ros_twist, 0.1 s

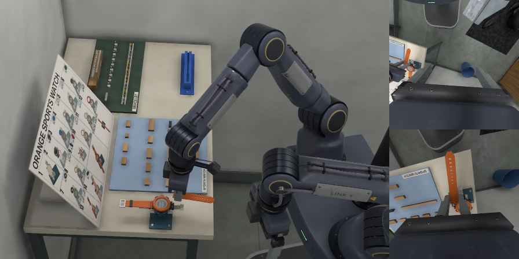R 508 -94 94, 1 0 -100, 39 92 0, 21. L 400 198 321, 0 0 -100, 0 100 0, 110. Base. Camera 763 766 1384, -21 -63 -75, -97 25 6

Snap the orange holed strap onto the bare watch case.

right_twist: {linear: {x: 0.031, y: 0.045, z: -0.043}, angular: {x: 0.05, y: -0.04, z: 0.46}}
right_gripper: {position: 0.015}
left_twist: {linear: {x: 0.000, y: 0.000, z: 0.000}, angular: {x: 0.00, y: 0.00, z: 0.00}}
left_gripper: {position: 0.110}
cmd_vel: {linear: {x: 0.000, y: 0.000}, angular: {z: 0.00}}
